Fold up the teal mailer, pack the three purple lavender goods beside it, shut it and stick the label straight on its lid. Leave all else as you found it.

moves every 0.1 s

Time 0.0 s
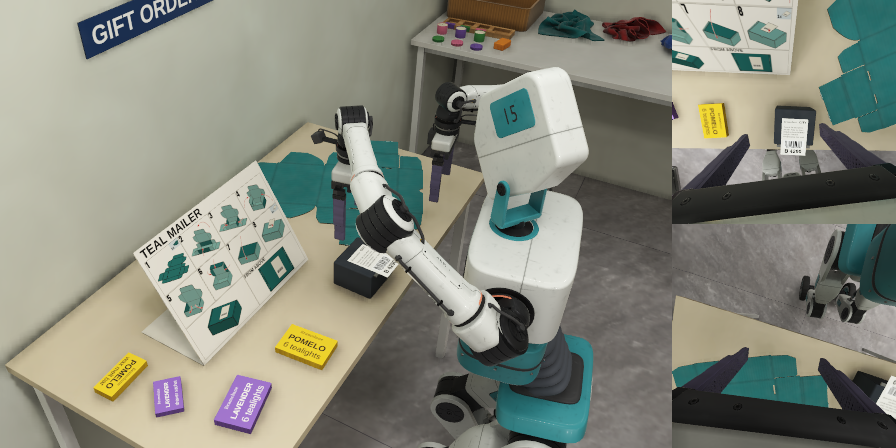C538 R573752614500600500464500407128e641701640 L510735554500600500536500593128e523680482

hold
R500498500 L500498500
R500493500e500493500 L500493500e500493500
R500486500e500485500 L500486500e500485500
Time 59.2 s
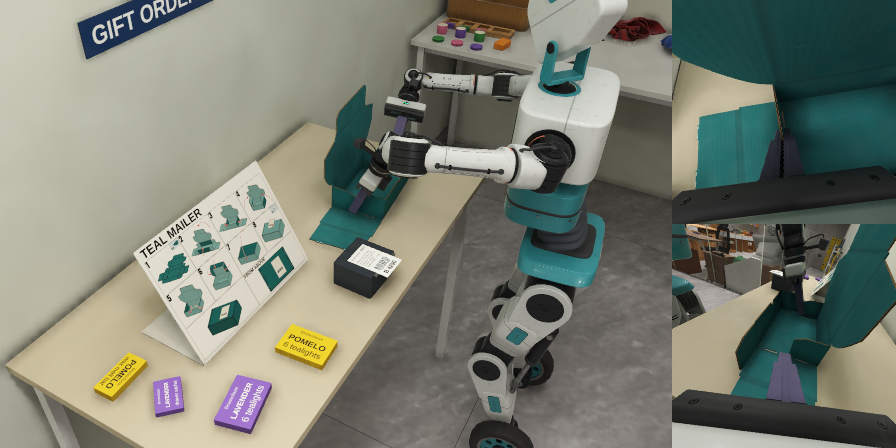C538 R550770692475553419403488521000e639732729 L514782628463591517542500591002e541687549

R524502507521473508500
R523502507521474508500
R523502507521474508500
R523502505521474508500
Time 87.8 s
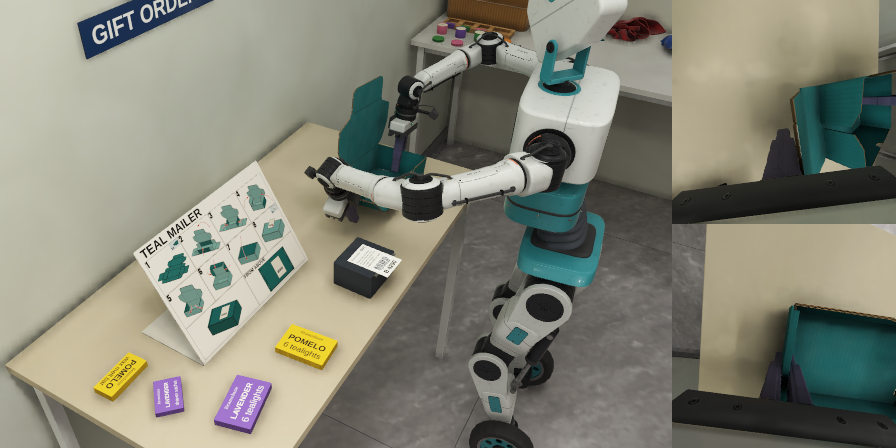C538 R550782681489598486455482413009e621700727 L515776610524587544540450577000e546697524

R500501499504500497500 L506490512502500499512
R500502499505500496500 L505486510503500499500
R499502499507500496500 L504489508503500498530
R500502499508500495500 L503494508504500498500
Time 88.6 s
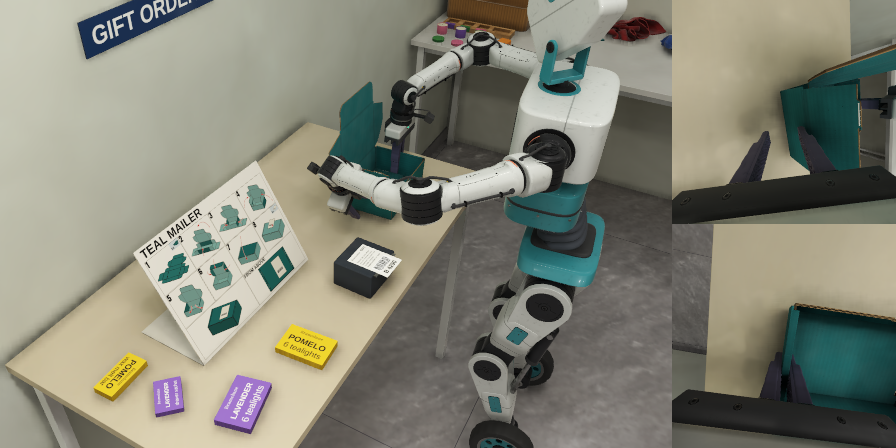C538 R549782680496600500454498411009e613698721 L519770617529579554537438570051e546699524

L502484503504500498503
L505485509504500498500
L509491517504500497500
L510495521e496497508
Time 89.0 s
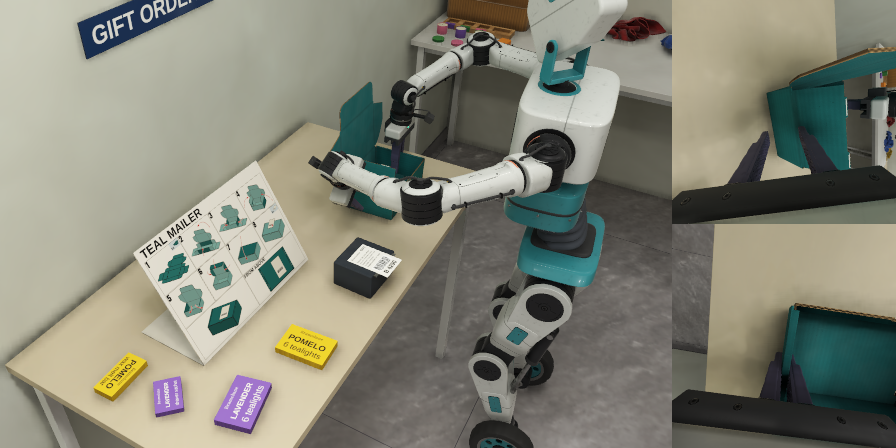C538 R549782681496600500454498411009e613698720 L522765622531575558534434567053e546699524

L511496522
L513496524500501500500
L512499522497501502500
L508504515487501507500
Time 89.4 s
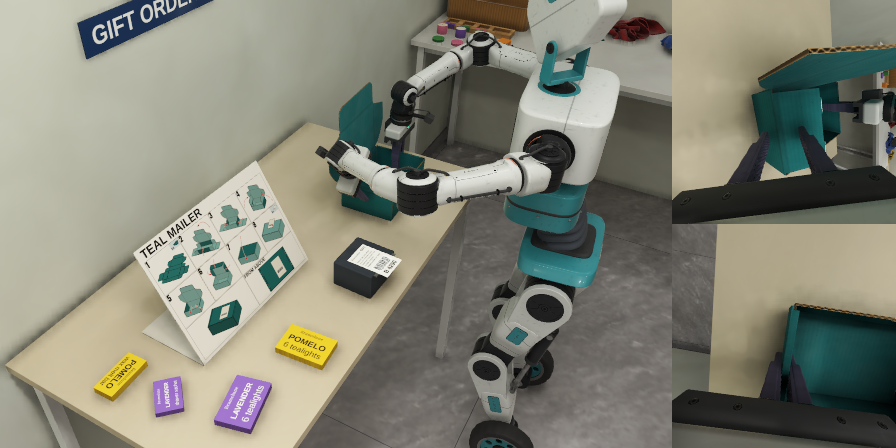C538 R550782681497600502453501412009e613698720 L526764630529578555536437569054e544697529

L505508507477501511503
L503510503475500513500
L501513501476500513500e496470543
L499516499478500512500
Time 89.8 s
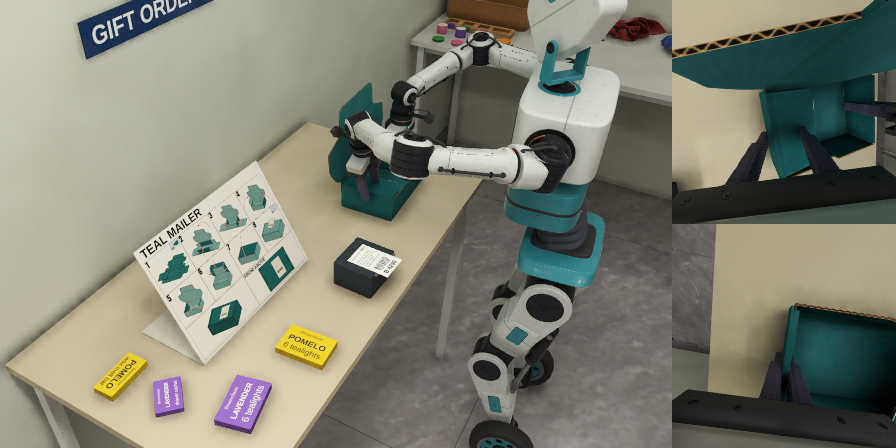C538 R550782681497600502453500412009e613698720 L527768632513596524545472585057e541684544

L498517499480500510492
L498516497484500508500
L498515496488500507500
L497515496492500505500
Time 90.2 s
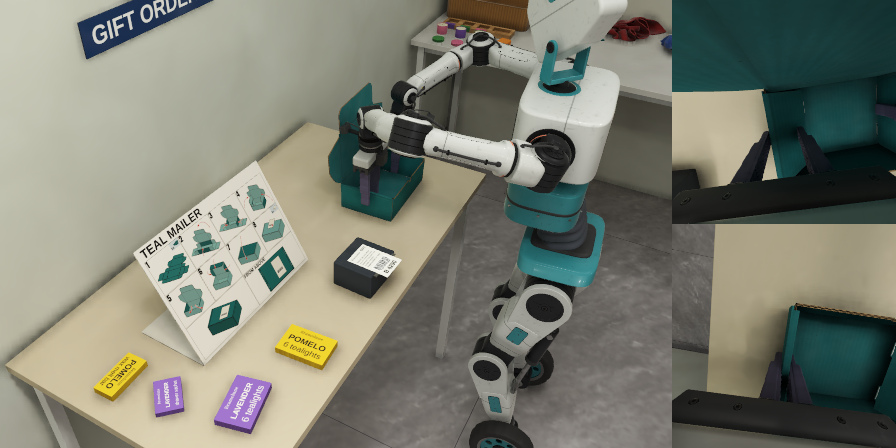C538 R549782680497600502453500412009e612697720 L526774631502600503547496588049e542680559

L497514496495500503492
L497513495497500501500
L498512496499500500496
hold
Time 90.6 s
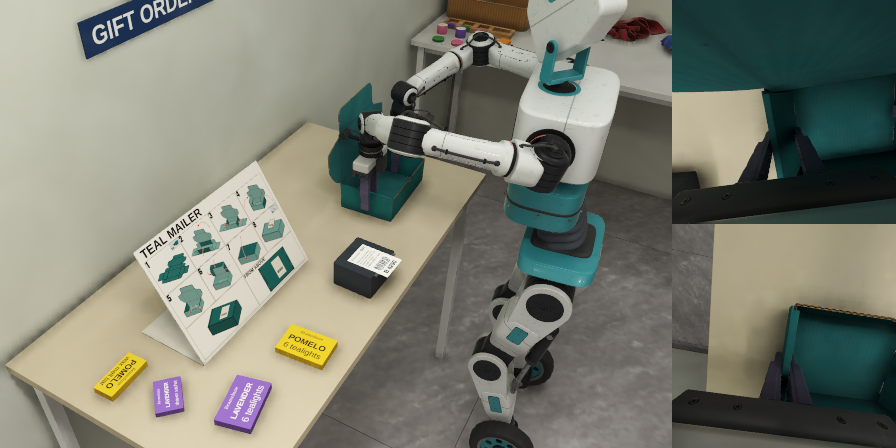C538 R549782680497600502453500412009e612698720 L526779629500600500547500588037e542682562

hold
hold
L499502499499500500497
L499502498499501500500
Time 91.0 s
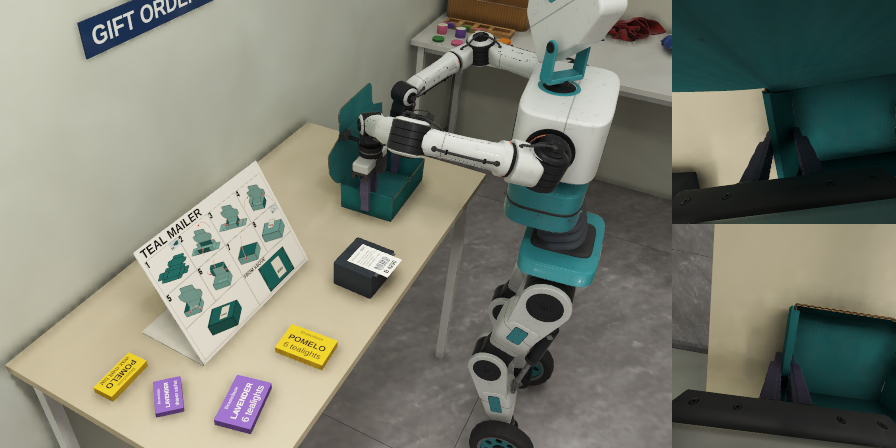C538 R549782680497600502453500412009e612698720 L526779629501600500547500588035e541682562

L499501497500501500497
L498500495
L497499495500500500497
L497498495
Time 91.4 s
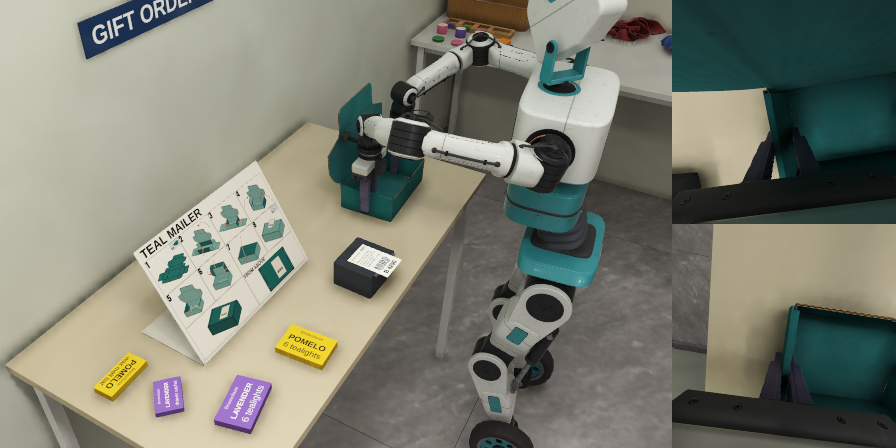C538 R549782680497600501453499412009e612698720 L525779628501600501548499588030e541682561

L497499496499500501497
hold
L497500496499500500497
hold
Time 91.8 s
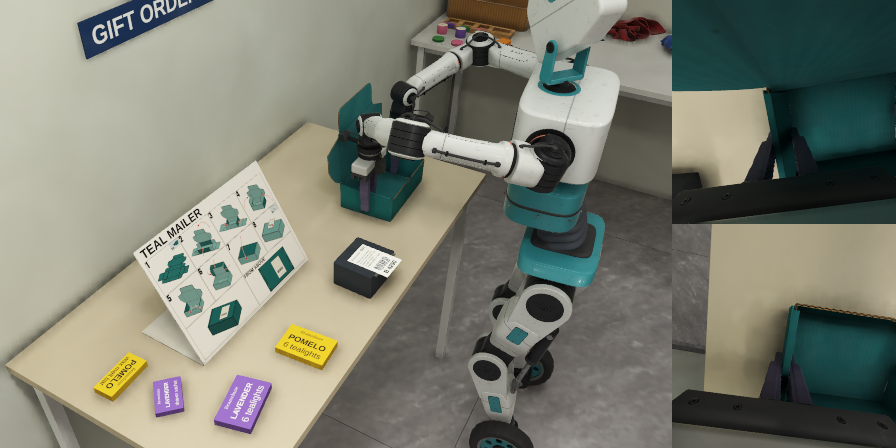C538 R549782679497600501453499412009e612698720 L525779628501600501548499588026e541682560

hold
L498500496498500501497
L498502496
L498506497
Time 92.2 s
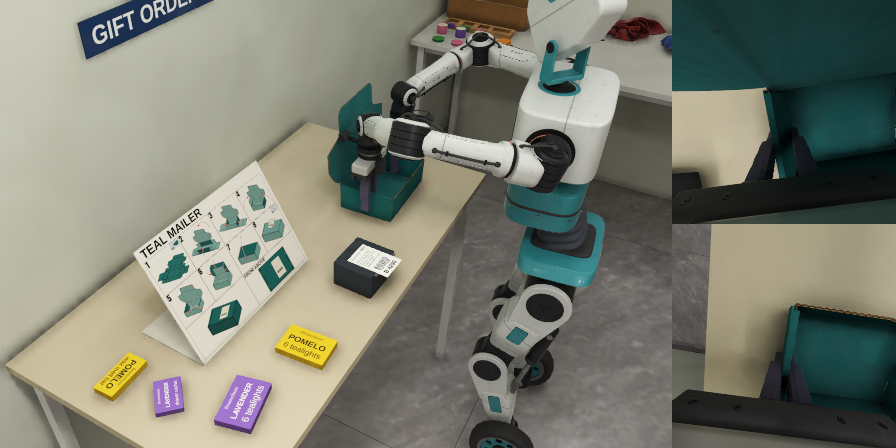C538 R549782679496600501453499412009e612698720 L525779628501600501548499588026e541682560

L498510497
L498512496
R502501504 L498515497
L498518497
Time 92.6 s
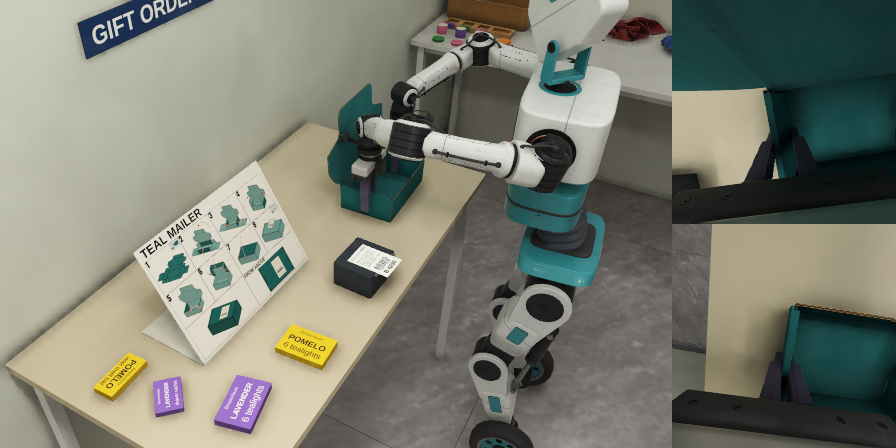C538 R549782679497600501453500412009e612698719 L525780628501600501548499588027e541683560

L498520497
L498521496e500505504
L498521496498500500507
hold
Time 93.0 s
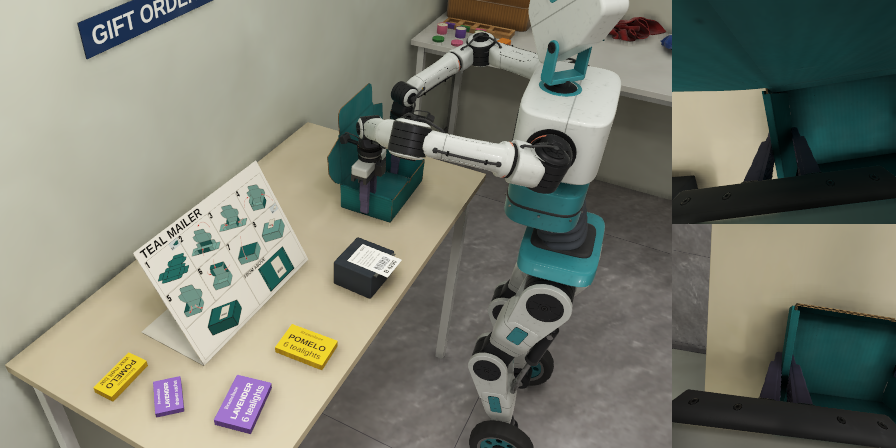C538 R549782679497600501453500412009e612698719 L525781628501600502547498588028e541683561

hold
hold
hold
R500501504 L499517494
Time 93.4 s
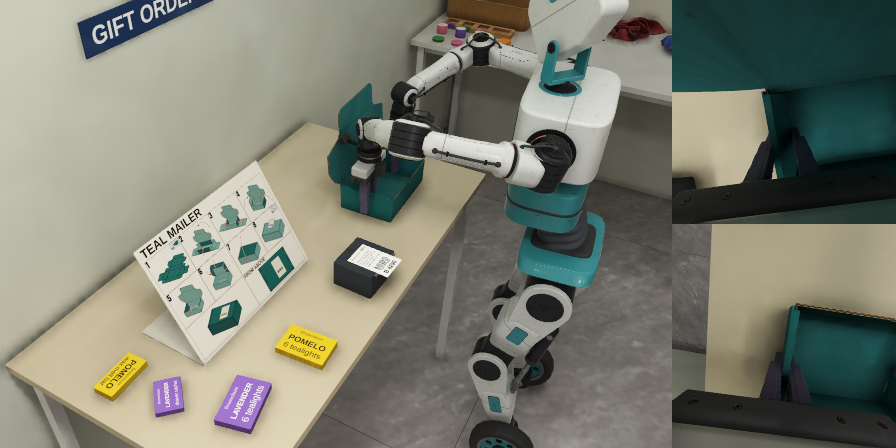C538 R549782679497600501453500412009e612698719 L525781628501600502547498588028e541683561

hold
hold
L499509494497501500504
L499503494
L499498494
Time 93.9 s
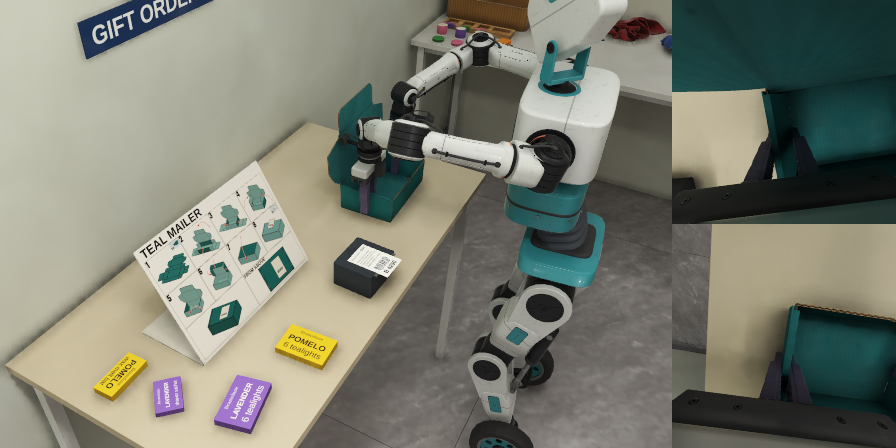C538 R549782679497600501453500412009e612698720 L525781628500600502547498588028e541683560

L499494495497501500504
L498494496497501501504
L498495496498501501504
L498497496499501501504
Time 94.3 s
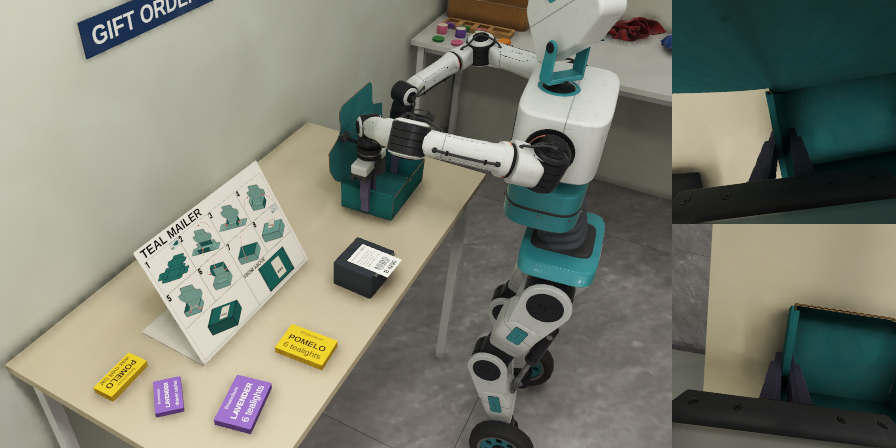C538 R549782679496600500454498411009e613698720 L525779627501600501548499588018e541682560

L498498497499501501504
L498499497499500501504
L499499498499500501504
R501502503 L499499498499501500504
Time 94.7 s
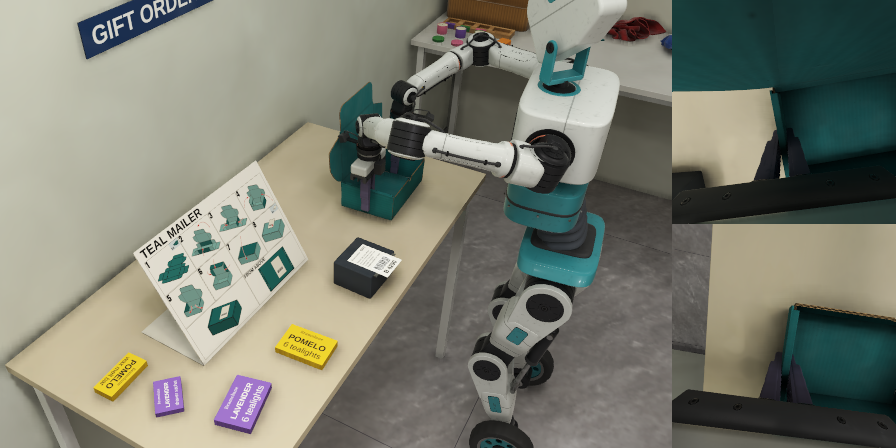C538 R549782679496600500454498411009e613698720 L524779626500600500547500588011e541682559

L499499499
L499499499500501500500
hold
hold
L500501499
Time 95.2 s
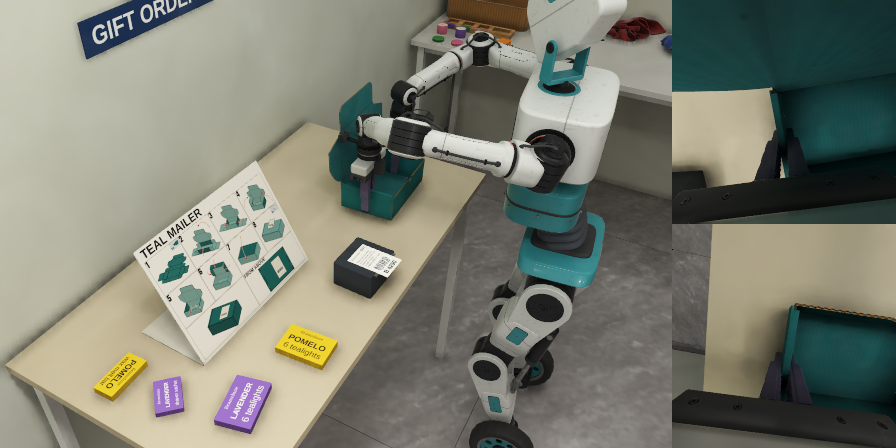C538 R549782679496600500454498411009e613698720 L524779626500600499548501588010e541682560

L500503500500500500500
L501506499
L500508499
L500510499
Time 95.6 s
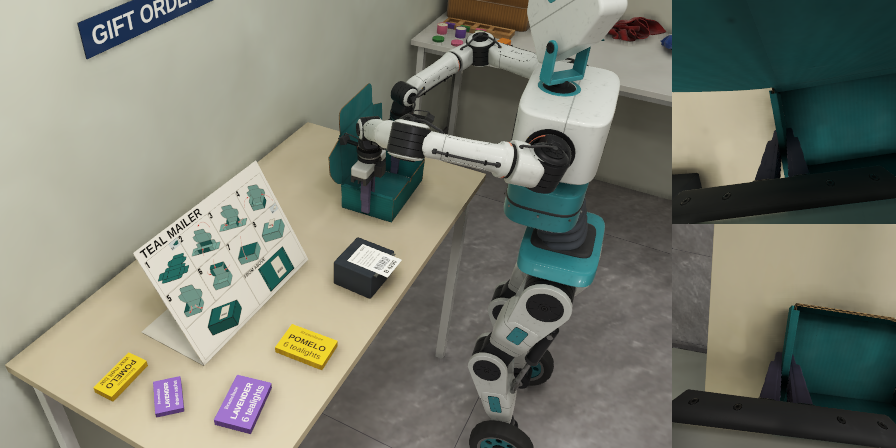C538 R549782680497600502454500411009e612698720 L524781626500600501547499588009e541683560

R501501503 L500511500499501500500
L500514500500501500506
L500515499
L501514499499501499500
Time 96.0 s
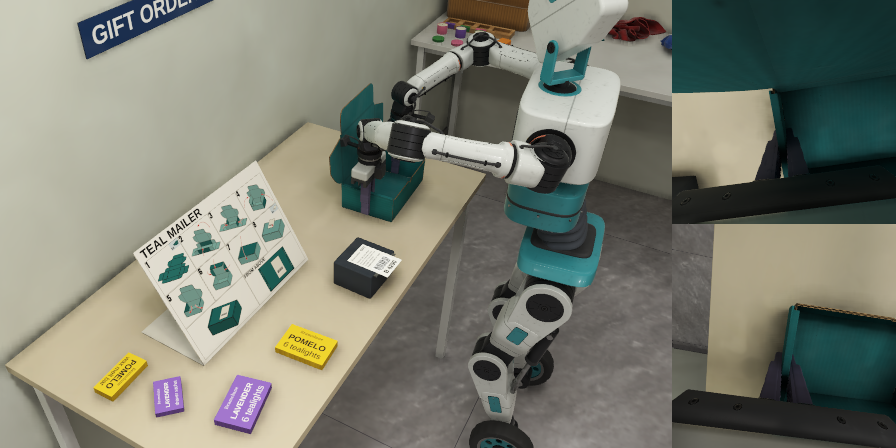C538 R550782680497600501453500411009e612698720 L524782627499600501547500588010e541684560

L501514498
R499501502
hold
hold
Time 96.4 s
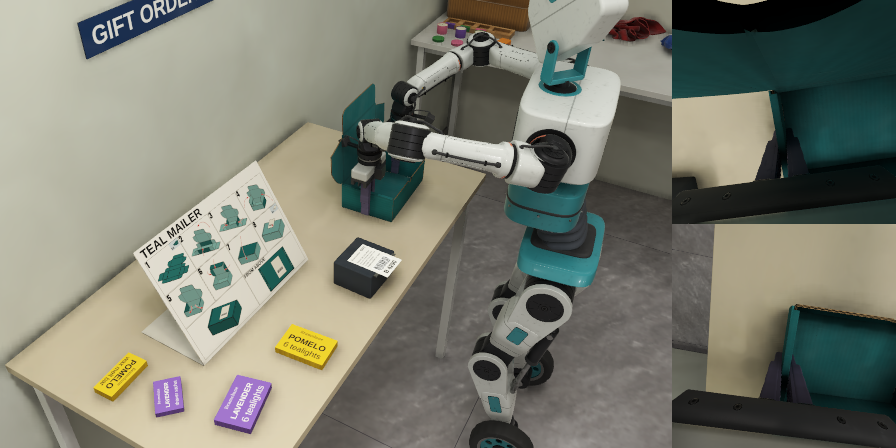C538 R550782680497600501454500411009e612698720 L524783627499600501547500588009e541684560

R499501501
hold
hold
R504506498500500499515 L501508499499500499515
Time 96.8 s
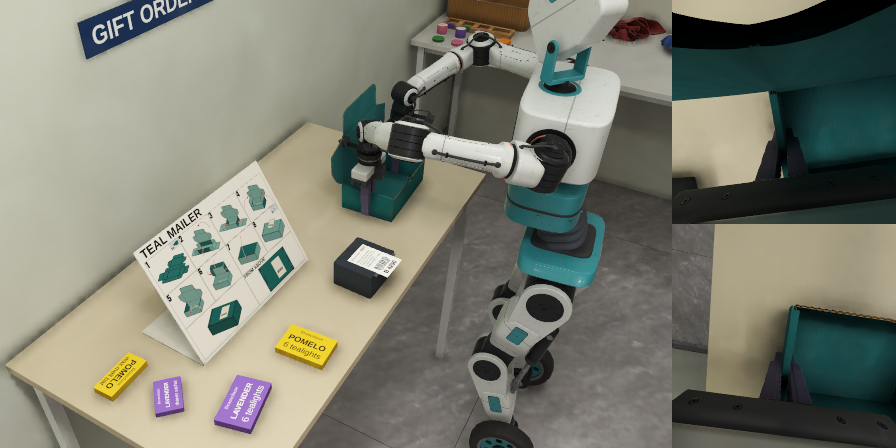C538 R550782680497600501454500411009e612698720 L524783627500600500547500588009e541684560

R508509495500501499500 L502503500
R508507495 L502500500
R506501496 L501493501
R503483497 L500476501e503485498
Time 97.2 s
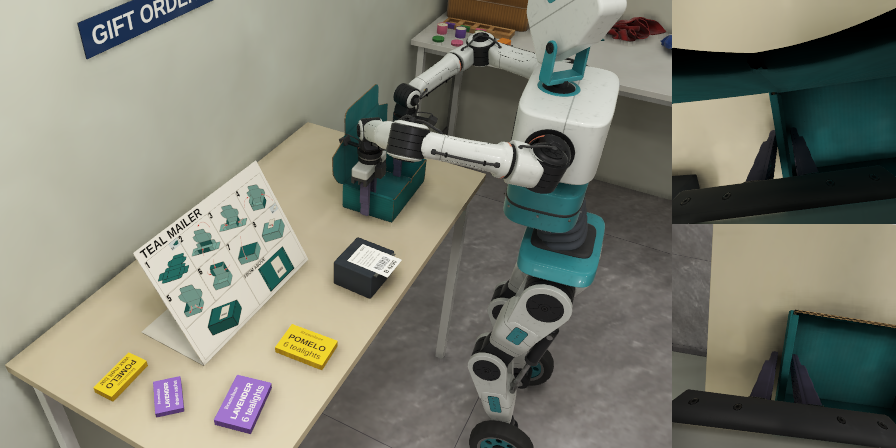C538 R552782678498600502453501412024e613698720 L525781627500600500547500588024e541684560

R500460499 L500460500
R502453500 L500453500
R502458502 L499458498
R504475508 L496476493
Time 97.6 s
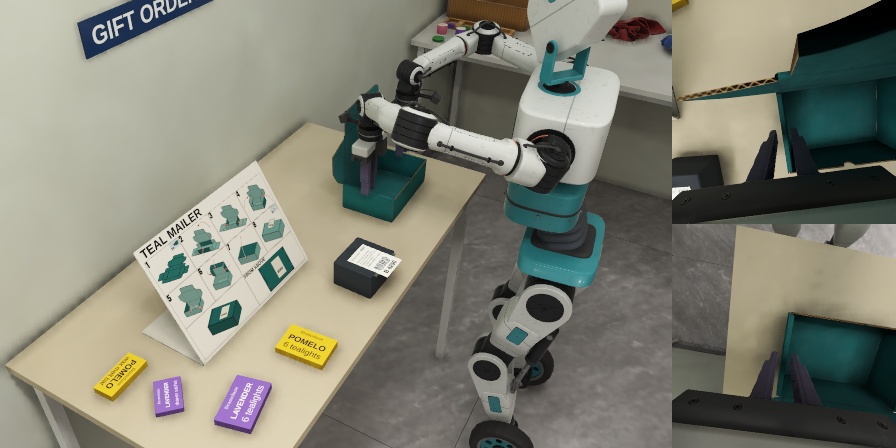C538 R553763679497600501453500412024e615689722 L524762626500600500547500588024e543674557

R506494511 L494495489
R504509508 L496508492
R501515504e502503502 L498515497
R500516501 L499516500
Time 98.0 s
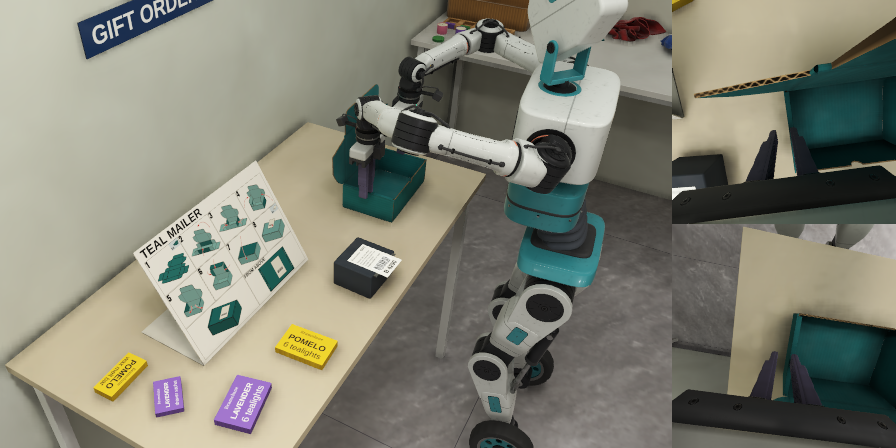C538 R554764681496600501453499412024e617689724 L523764623500600500547500588024e543675554

R500521502 L499516500
R500523502 L499518499
R500524502 L499519499
L499519499
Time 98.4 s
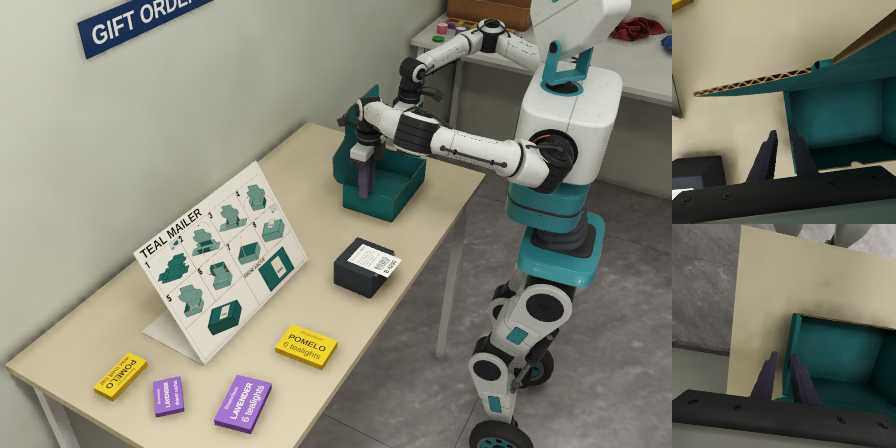C538 R554764681496600500453498412023e617689724 L523764623500600502547499588024e543676554

hold
hold
hold
R501511502 L499507499e501497503
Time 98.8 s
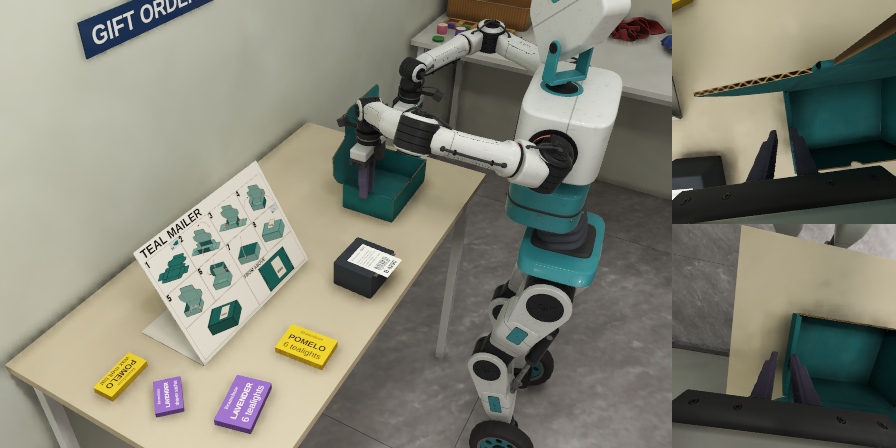C538 R554764681496600500453498412024e617689724 L523764623500600502547499588024e543676554

R503498503502500498528 L500494496498500500540e503490498
R512480504502499500500 L509479484499499502540e507482479
R524462505503499503500 L520467469502498505540e513475458
R536459505503499504500 L529472456503498507540
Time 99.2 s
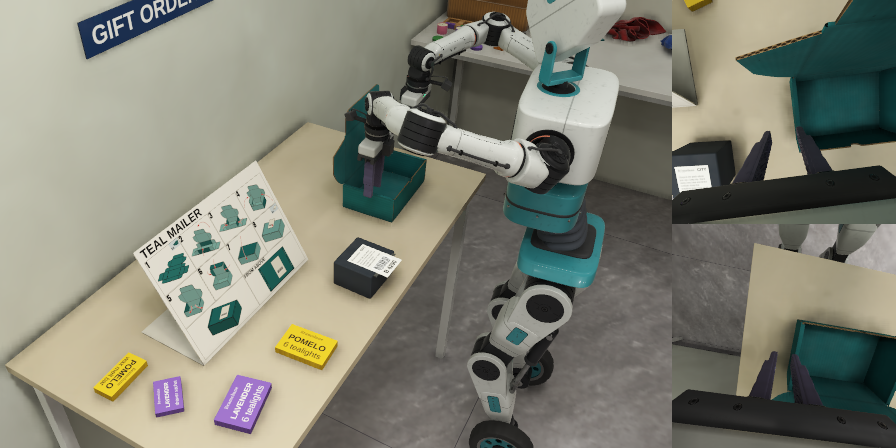C538 R561754683495600502454499411036e622685727 L529755614495600503546500589056e546669545

R542468508503499504500 L531485449503498507531
R544473510502498504500 L531491447503497507500
R545473510502498503500 L531493451503497506500
R546472510502498503500 L521496470502498504500
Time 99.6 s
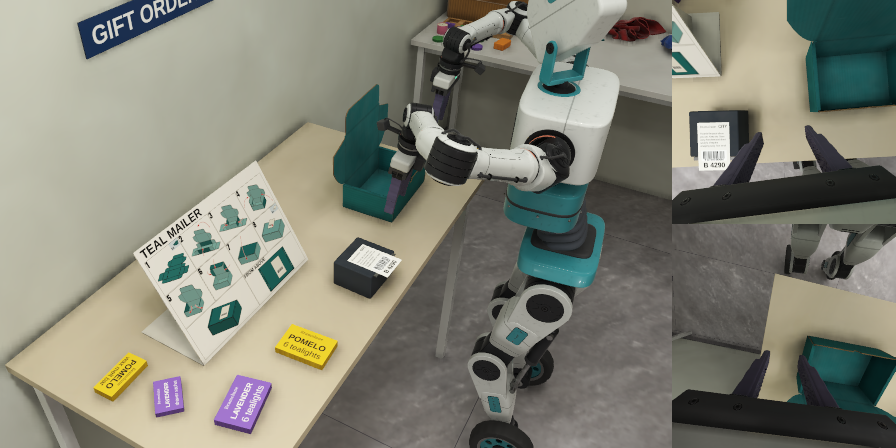C538 R578743687488599505456499410051e640679735 L540751595485599508543499590076e557668516

R546472510502499503500e546492512 L507499489
R546473512502499503500
R542475510502498503500
R527485505
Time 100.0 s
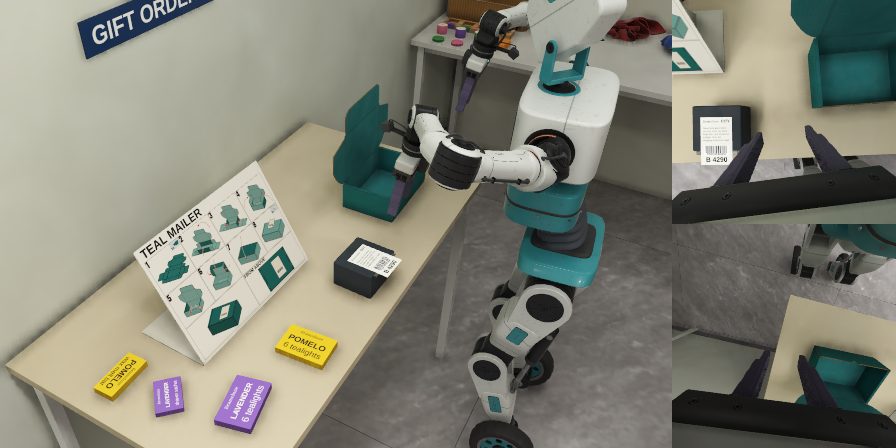C538 R599730691481598508459499409051e661678739 L542751592484598508542500591076e558669513

R509495502501500500500
hold
hold
R501500500500500499500
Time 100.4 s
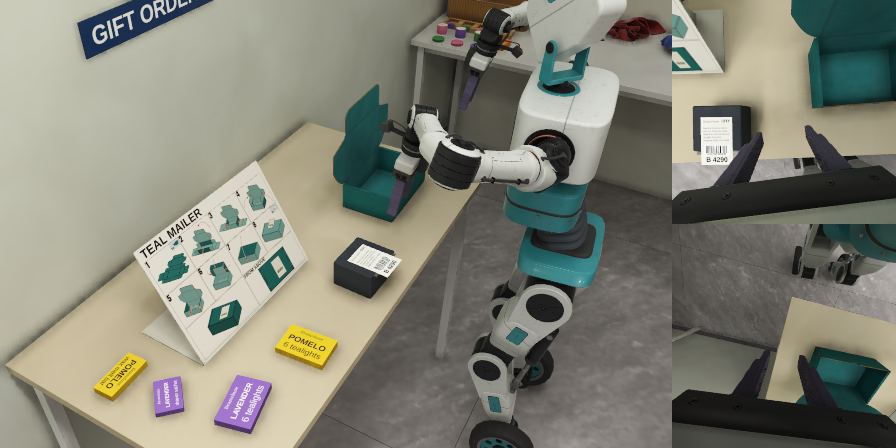C538 R600729691481598509458500409051e663678740 L542751592484598507542500591076e558669513

hold
B500500501
B500500506
B500500514
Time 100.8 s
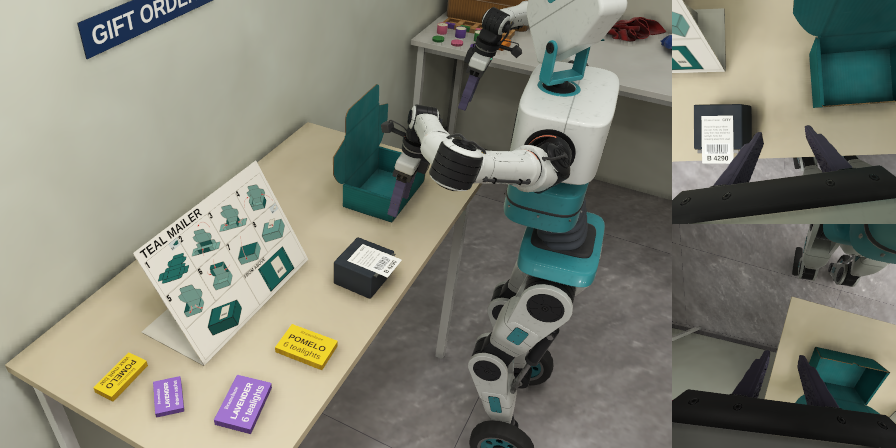C538 R599729691482598508460500409051e662678740 L542751590484598507541500591076e559669513

B500500522
R499501499 L500501499 B500500528
B500500535
B500500542
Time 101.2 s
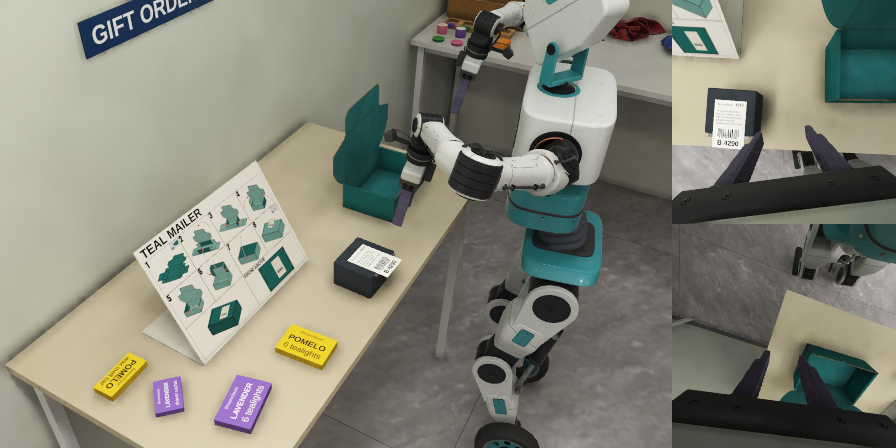C538 R591729685481598507468500405051e650678740 L544751580484598506532500595076e567669505

B500500548
B500500554
L500500499 B500500560
B500500565
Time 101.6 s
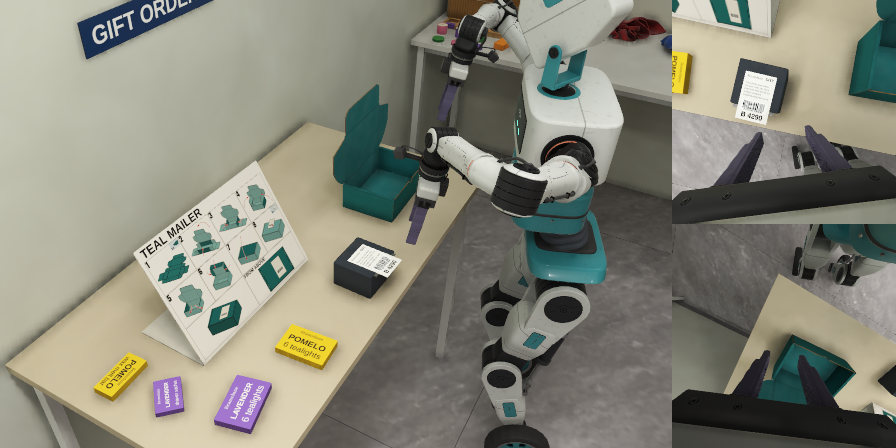C538 R580729675480598504483500402051e628678737 L549751564483598503518500598076e584669492

R500500499 B500500569
B500500572
B500500576
B500500579
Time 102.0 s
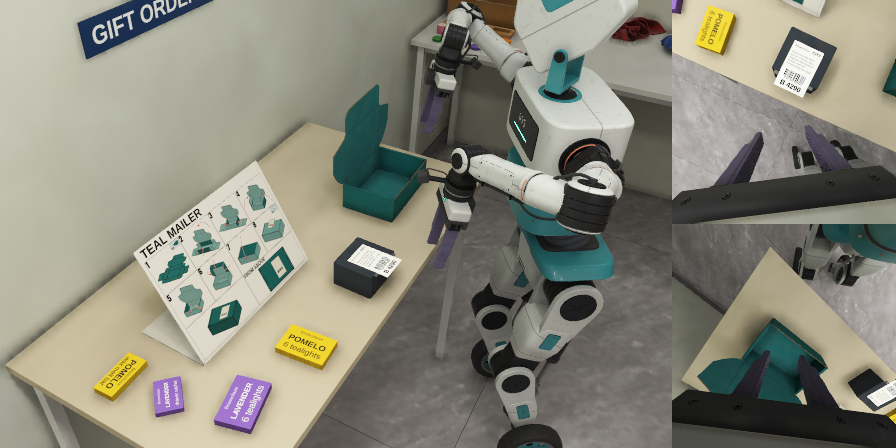C538 R565729654480598499508500400051e599678728 L562751539483598499493500600076e611669479

B500500581
B500500582
B500500583
B500500583
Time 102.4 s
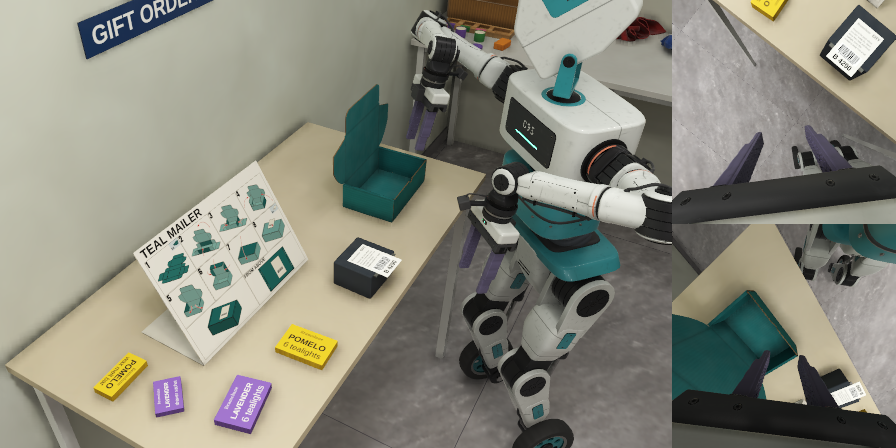C538 R555729630481598494532500405051e570678711 L582751518483598495468500595076e643669473

B500500583
B500500581
B500500579
B500500577
